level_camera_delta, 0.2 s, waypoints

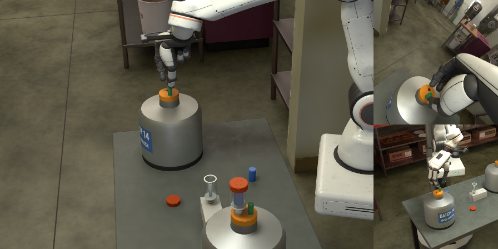R -89 882 1640, -2 100 3, -28 -4 96, 25, tips 21 45 176, 33 91 178, 8 91 177, -14 59 84, -31 57 76. Base. Camera 1946, -2 54 84, 100 4 0

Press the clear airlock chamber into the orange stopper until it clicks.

R509485475500502499525t500486501i500511500m500512501r500496505l501499505 B500500500
